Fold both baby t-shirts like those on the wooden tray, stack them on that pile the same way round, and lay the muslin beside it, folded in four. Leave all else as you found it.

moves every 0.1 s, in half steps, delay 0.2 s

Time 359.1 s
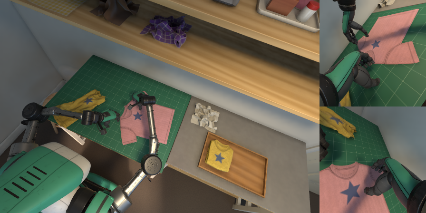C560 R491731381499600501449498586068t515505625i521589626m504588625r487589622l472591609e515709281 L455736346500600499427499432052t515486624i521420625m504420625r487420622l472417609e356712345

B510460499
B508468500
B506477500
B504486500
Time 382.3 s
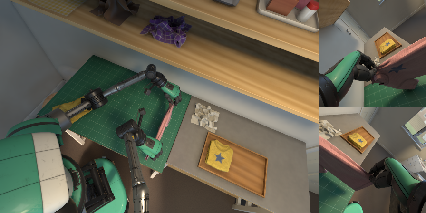C560 R511686296503600499595497468000t515545622i522559626m504558625r487553622l473555609e502625222 L537687360521597492409523534000t517454621i521440626m504444624r487446622l472445609e435686359

R464516515502500504500 L465518513501502503500
R465520513502500504500e493502522 L464520515501500506500
R465522513501500506500e493502522 L465522513501500506500
R466524512501500506500i498485494e496506521 L465526513501500506500
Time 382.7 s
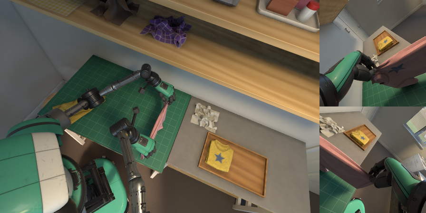C560 R504689299501600500595499468000t515546622i522559626m504558625r487553622l473555609e501626226 L530691363519598493409521535000t517454621i521440626m504444624r487447622l472445609e429690362

R468528513501500506500e497508522 L468528513502500504500
R468532513501500506500 L468530513501500506500
R466532512501500506500 L468532513501500506500
R466534512503500507500 L468534513501500506500
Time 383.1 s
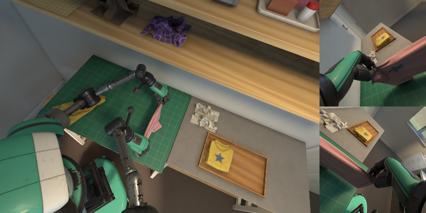C560 R497695302498600501595502468000t514546622i522559626m504558625r487553622l473555609e500627231 L522696366516599494408517535000t517454621i521440626m504444624r487447622l472445609e423694365

R468532513 L468534513503500507500
R468532513502500504500 L467532514
R466532512502500504500 L468532513501500506500
R466532512501500506500 L468532513501500506500
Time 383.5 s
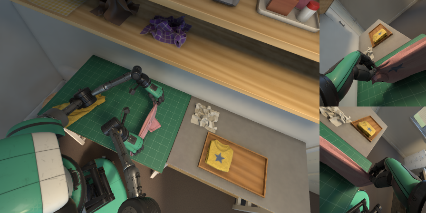C560 R490702304494600502594506468000t514546622i522559626m504558625r487553622l473555609e499630236 L515703369512599496407513535000t517454621i521440626m504444624r487447622l472445609e416697366

R468532513501500506500 L470532514501500506500
R468530513501500506500 L470532514501500506500
R469530511502500504500 L471530512502500504500
R469528511502500504500e499520521 L471528512502500504500
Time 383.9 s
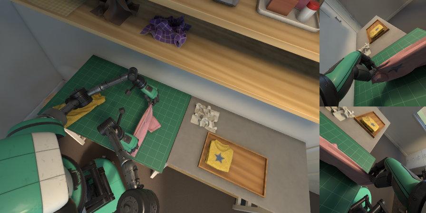C560 R483709307491600503594510468000t514546622i522559626m504558625r487553622l473555609e499633241 L508710372509600497407509535000t517454621i521440626m504444624r487447622l472445609e410700367

R472528510e499526523 L471528512502500504500
R472528510501500503500e502532523 L472528510501500506500
R475526510502500504500e505540522 L475528510
R475526510e511546517 L475524510501500503500
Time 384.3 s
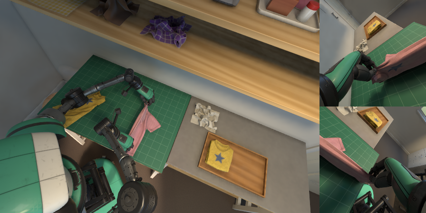C560 R476716310488599504594513468000t514546622i522559626m504558625r487553622l473555609e498638246 L502717375506600498407506535000t517454621i521440626m504444624r487447622l472445609e403702368

R476524508501500503500e510550518 L476524508502500504500
R477522509501500503500e506548516 L477522509
R478522507e504548517 L480522509501500503500
R480520506501500503500e504544512 L480520509501500503500
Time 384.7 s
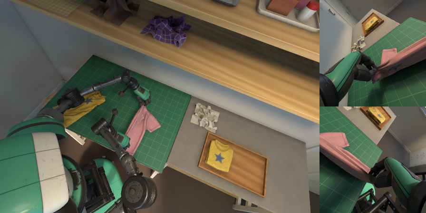C560 R471721312486599505594515468000t514546622i522559626m504558625r487553622l473555609e499647251 L496722377503600499406503535000t517454621i521440626m504444624r487447622l472445609e398703368

R482520505501500503500e500532512 L482518505501500503500
R484516506e498528511 L484514506501500503500
R485514505502500501500e500528507 L487514506
L492510505
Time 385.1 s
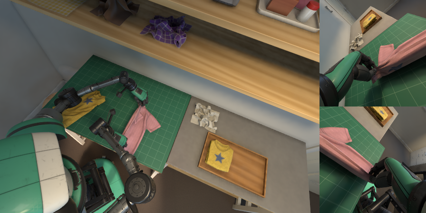C560 R466726314484599505593517468000t514545622i522559626m504558625r487553622l473555609e500656254 L492727378501600500406501535000t517454621i521440626m504444624r487447622l472445609e394703368

R497502501
Lt501483492
hold
hold
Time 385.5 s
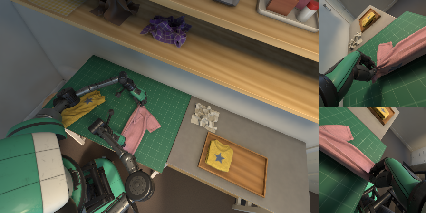C560 R464727315484599506593517468000t514545622i522559626m504558625r487553622l473555609e500659255 L490729379501600500406501535000t517454621i521440626m504444624r487447622l472445609e392704368

Li499516494
L500498500m500504498
R504494498 L504492498
R508486495e507506493 L508486495
R510482495 L510482495502502501500
R512482493 L510482495m501503499
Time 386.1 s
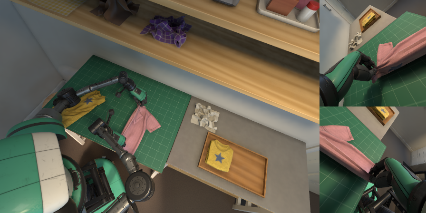C560 R465727314484599506593517468000t514545622i522559626m504558625r487553622l473555609e500659255 L491728379501600500406501535000t517453622i521440626m504444624r487447622l472445609e393704368

R513484494 L513480494
R513482494 L515480495
R516482494 L516480494
R517482492e507480485 L517484492
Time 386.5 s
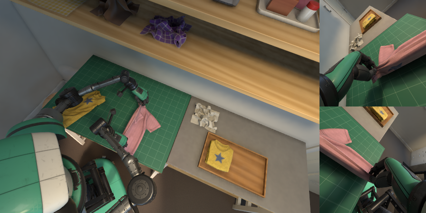C560 R468723313484598506593517468000t514545622i522559626m504558625r487553622l473555609e502659252 L494724378500600500407500536000t517453622i521440626m504444624r487447622l472445609e396703369

R520486491e505472484 L520484491
R521488490e504468483 L520486491
R523490491e509476479 L523488491
R522494488e508482481 L524496489499500502500e524494499
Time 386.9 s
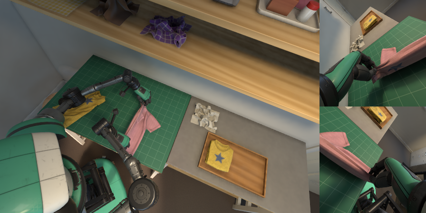C560 R472720312484598506593517468000t514545622i522559626m504558625r487553622l473555609e503655249 L498721376500600500407500536000t517453622i521440626m504444624r487447622l472445609e400702369

R526498489501502503500e512492477 L526500489501500503500
R529498488503502507500e517496470 L528496490502500504500
R530506486502500511500 L530504486503500507500
R533506486504500512500 L533504486505500508500
